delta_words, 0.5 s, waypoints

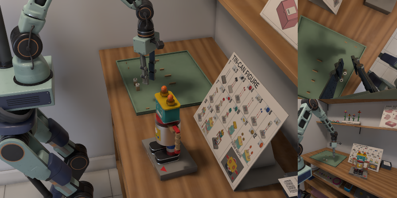R -33 893 1547, 2 100 -3, -58 -1 -81, 32. Base. Camera 1012, -2 54 84, 100 4 0

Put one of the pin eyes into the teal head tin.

R left 63 down 39 away 129 tipnear 10 cw 25 tipright 9 B500500500
